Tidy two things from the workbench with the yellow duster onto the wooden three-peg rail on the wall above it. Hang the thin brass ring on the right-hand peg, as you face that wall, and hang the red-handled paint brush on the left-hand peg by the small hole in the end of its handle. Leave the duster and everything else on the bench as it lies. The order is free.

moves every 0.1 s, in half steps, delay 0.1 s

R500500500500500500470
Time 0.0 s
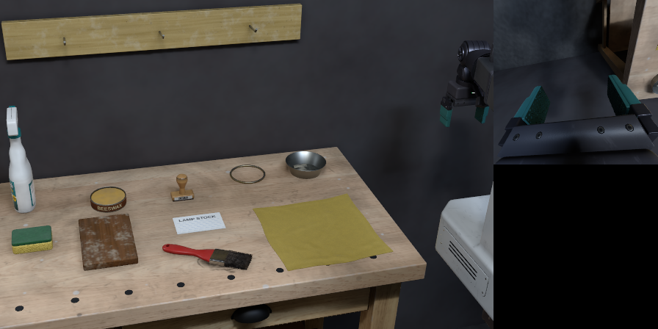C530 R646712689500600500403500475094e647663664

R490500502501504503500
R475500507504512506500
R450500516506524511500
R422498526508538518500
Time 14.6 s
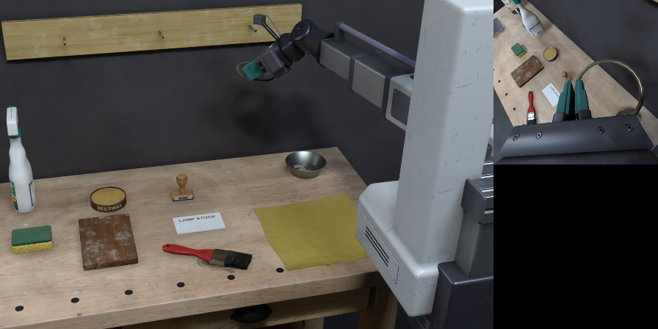C530 R501678684426562526533500594004e549648649

R504502502510496496500
R508502506522492490500
R517506511538484481500
R524508516551476471500
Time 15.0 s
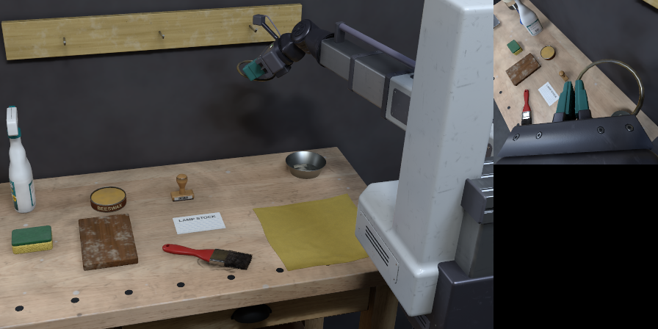C530 R502678685428562529529489595004e549648648

R529508519559472464500
R529506519562470461500
R528502521563468459500
R529500523562468456500
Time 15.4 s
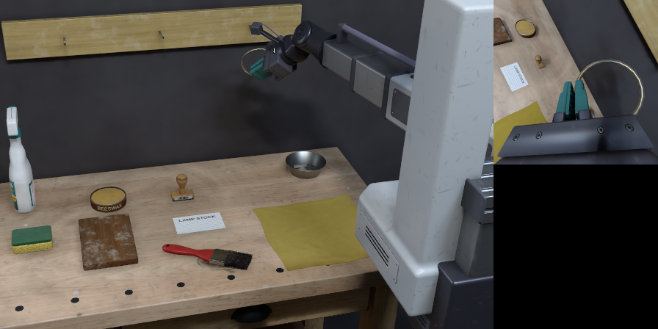C530 R508680689436565542502447585004e551648646

R529498525558468455500
R527496524557466452500
R524494525558466450500
R523492527556468450500
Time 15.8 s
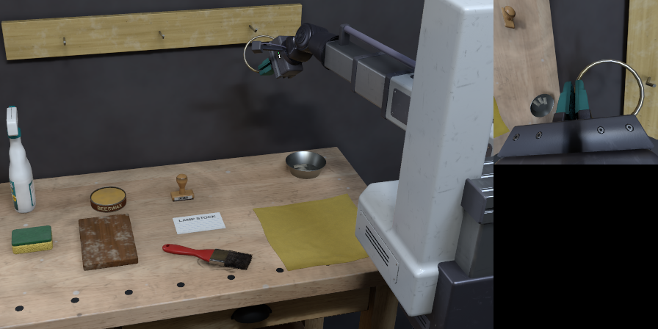C530 R513679693445564553468425558004e551648645

R523490527552468448500
R523488529552468448500
R523486529551468445500
R520484530549468445500
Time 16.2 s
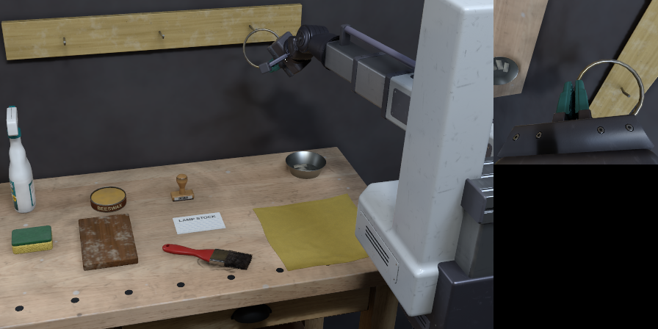C530 R518677700455559567428432512004e552648645

R517482527547470446500
R513482525543472449500
R509486519532480459500
R507490514522488472500
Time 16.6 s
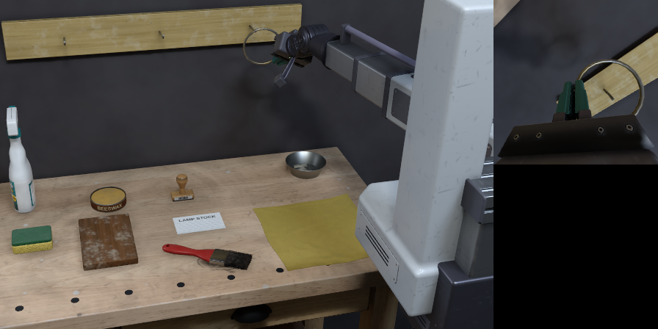C530 R522674705461553576409465478004e552648646

R504496506510494487500
R502498501
hold
hold
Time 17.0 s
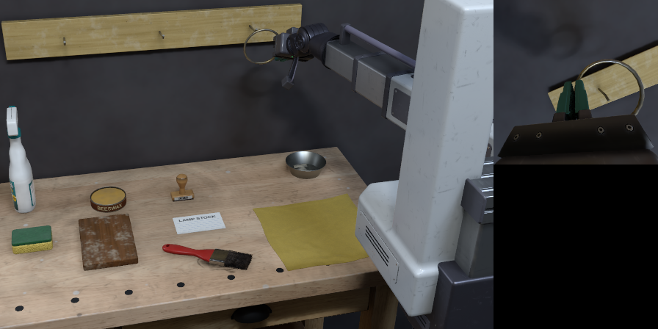C530 R522673706463551578407475472004e552648646

hold
R497500512
R492500525
R486502544
R482502558
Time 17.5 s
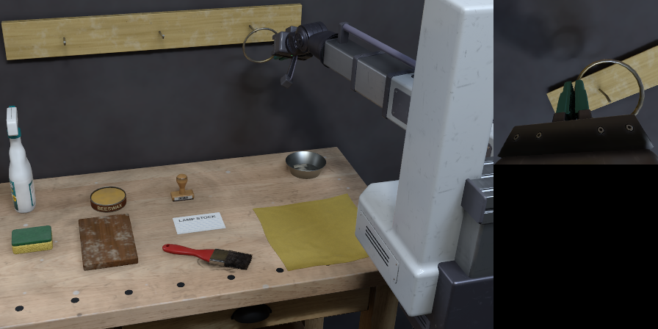C530 R521673709463551577407475472004e551648648

R483506562496500498500
R485510557494500498500
R489516541489500495500
R495520528487500495500
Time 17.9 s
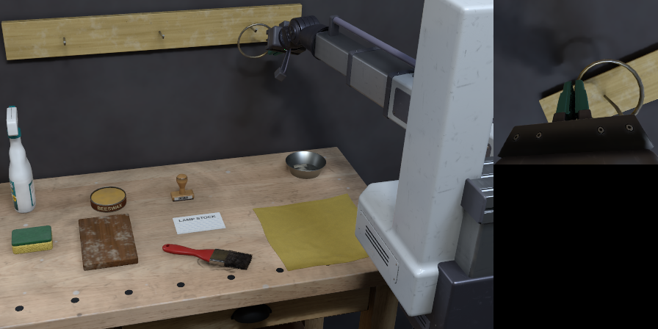C530 R518674721463554576407475473004e547648660

R498520514487500495500
R500514506492500494500
R499508502
R498504499498500499500
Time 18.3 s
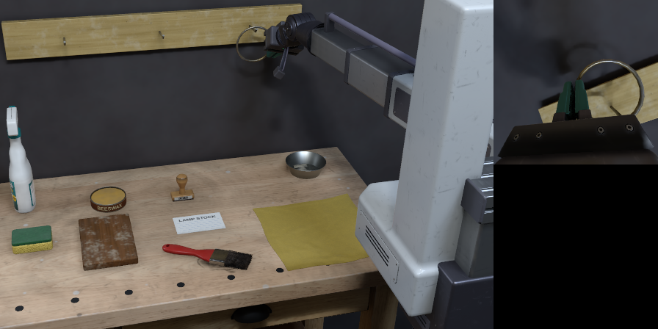C530 R517678724466561571406477475004e545648667

hold
R500500500
hold
R500500500500500500522
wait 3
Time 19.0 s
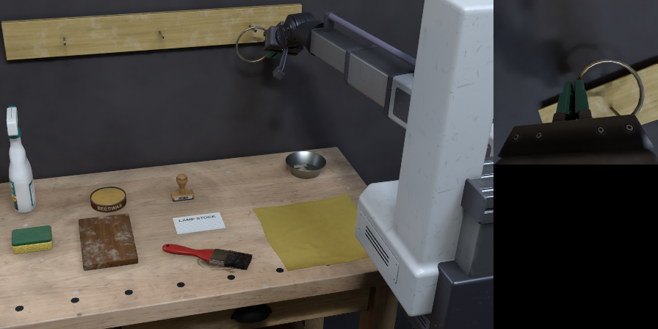C530 R517678724466561571406477475004e545648667

hold
hold
hold
hold
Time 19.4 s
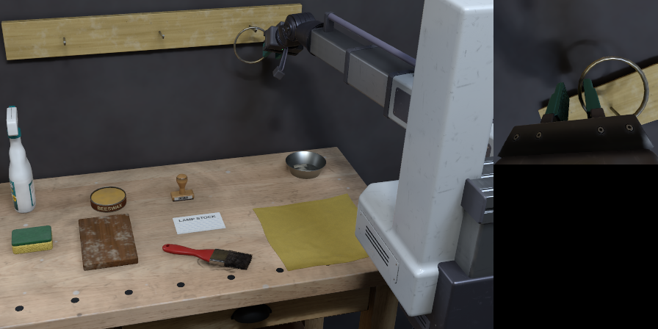C530 R517678724466561571406477475026e545648667

R503500493
R507500477
R513500453500500500524
R518500432
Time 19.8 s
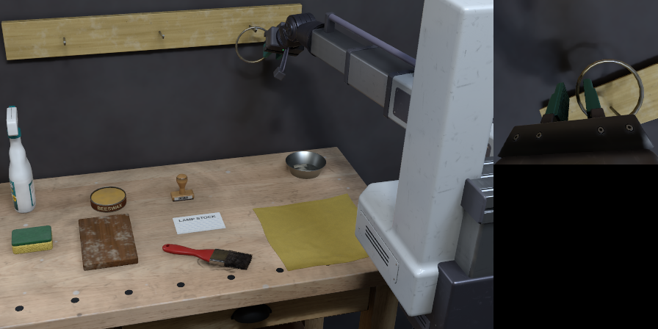C530 R518678721466561571406477475026e546648662

R518500427
R516500442
R508502464
R504502484
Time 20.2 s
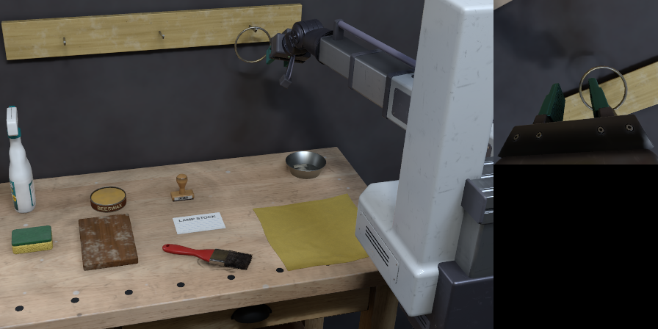C530 R521678709466561571406477475045e549648652

hold
R500500500
hold
hold
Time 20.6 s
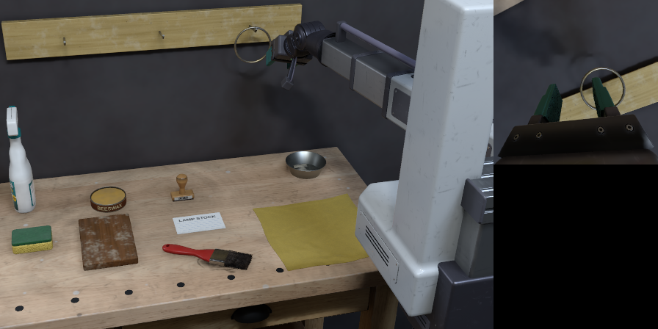C530 R522678707466562571406477475050e550648650

hold
hold
R489500489497504507520
R477502473490510518500
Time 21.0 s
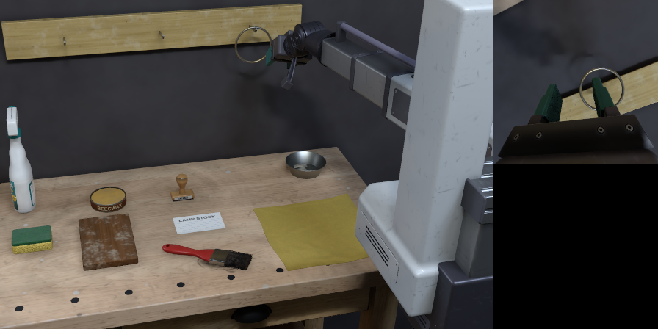C530 R522678707466562571406476475050e550648650

R458502450482516534500
R444502431473522545500
R435502417467526553500
R431502411462528555500
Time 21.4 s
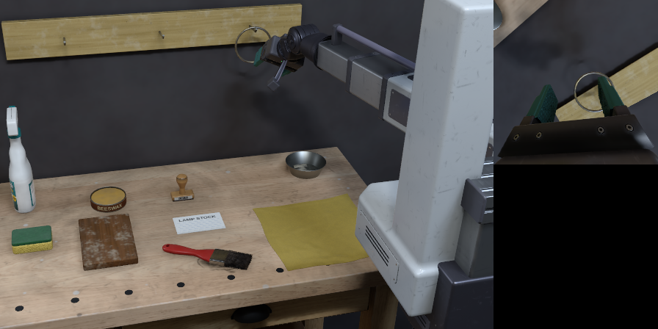C530 R513678696459562567413451492070e545648640

R428500407460528555500
R428500407458526554500
R430500403454526552500
R434500405454526548500
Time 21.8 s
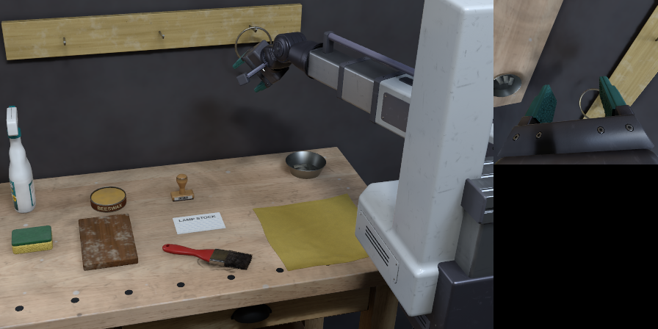C530 R500678679449562559436427521070e539648630

R434500405450526546500
R434500403449524544500
R434500403448524541500
R433498401446524540500
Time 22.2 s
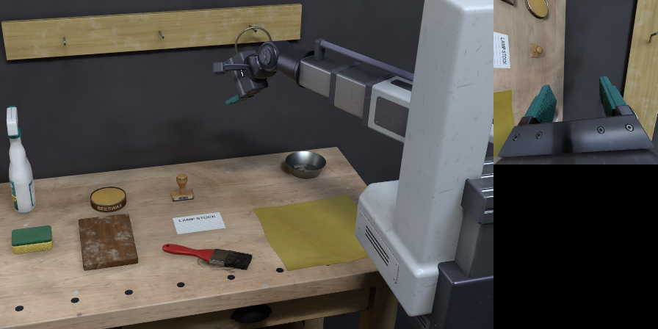C530 R485678658437562547472425561070e532648615

R436498399443522537500
R438498398442522534500
R440496399441522532500
R440496399442522530500
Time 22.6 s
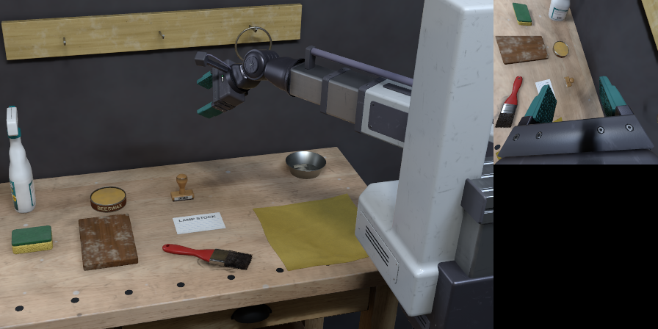C530 R474678640430561536498448585070e527648606

R443496403442520525500
R451496410446518521500
R462496430457514515500
R474498452472508510500
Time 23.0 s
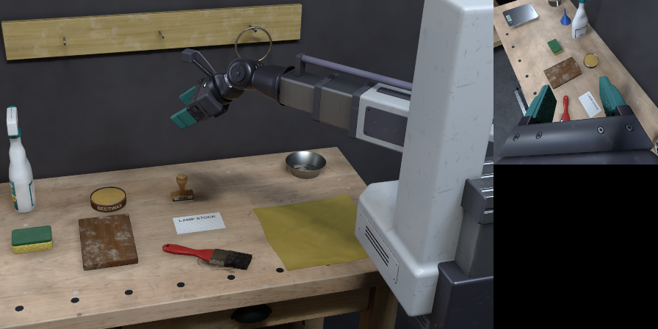C530 R462677620423560523518486597070e520648595

R488498478485504505500
hold
hold
hold
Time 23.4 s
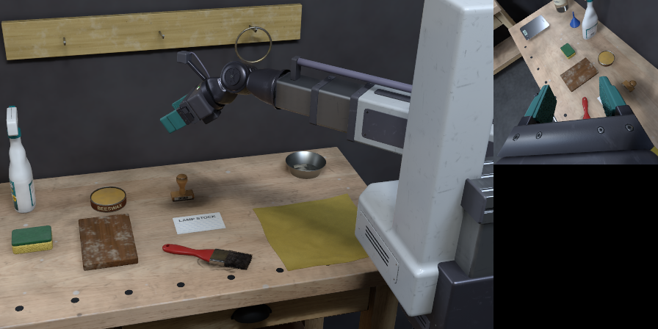C530 R459677614421559519523500597070e518648591

R500502500
R500508500e500508500
R500516500e500516500
R498524499e500526500
R500532500e500532500
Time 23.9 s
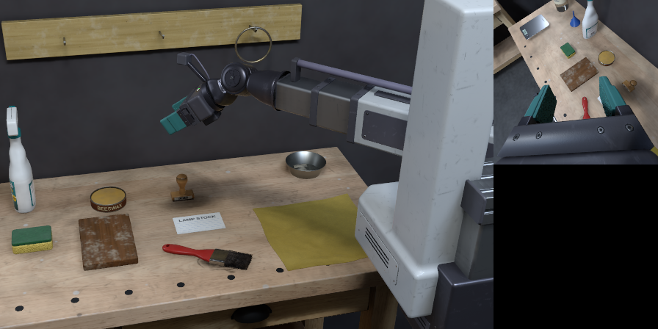C530 R459678614421559518523500597070e518649591

R500540500e500540500
R500548500e499544502
R500556500e497548501
R500560500e495548502
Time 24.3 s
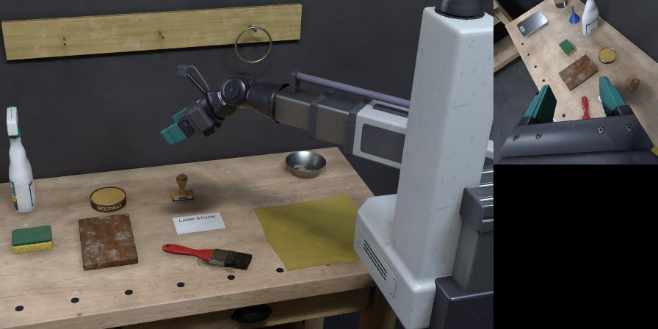C530 R459687614422559518523500597070e518659592

R500558500e497548501
R500556500e497548501
R500552500e500546500
R500554500e500548500
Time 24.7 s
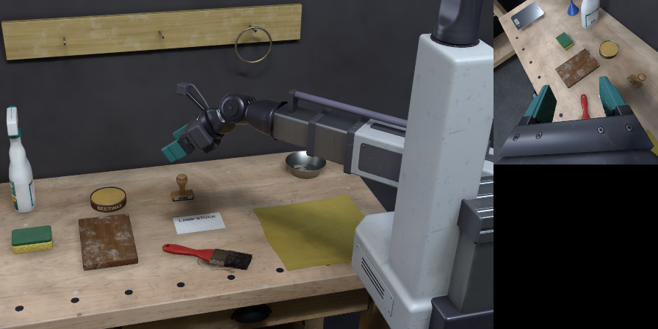C530 R459696614423561518523500597070e518667592

R500554500e500548500
R500554500e500548500
R500554500e500548500
R500554500e500548500
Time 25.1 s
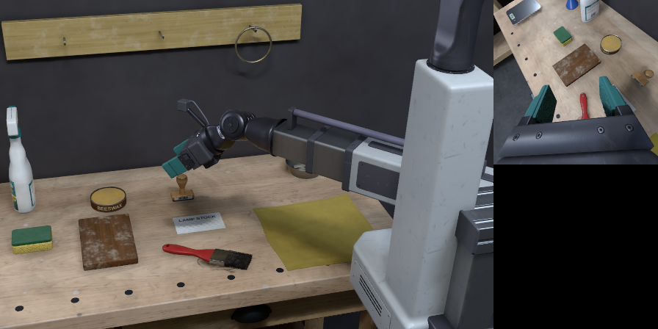C530 R459708614422560518523500597070e518679592

R500554500e499546502
R500556500e499548502
R500556500e499548502
R500554500e500546500
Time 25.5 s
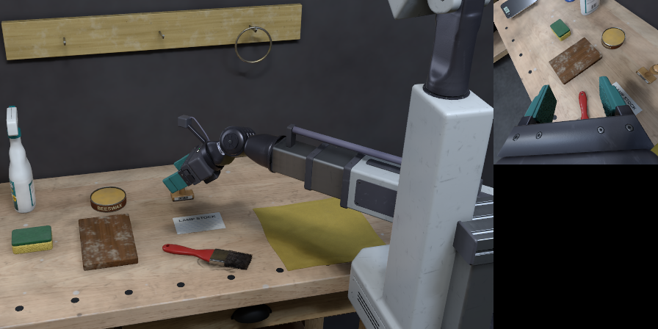C530 R459716614422561518523500597070e518687592

R500554500e500546500
R500554500e500546500
R500554500e500546500
R500556500e500548500
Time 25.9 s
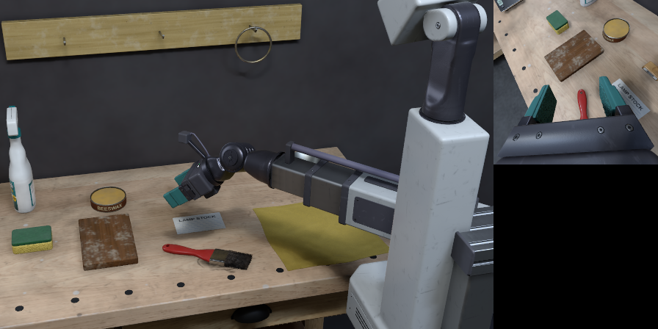C530 R459726614423561518523500597070e518697592

R500554500e500546500
R500552500e500546500
R500552500e500546500
R500554500e500548500
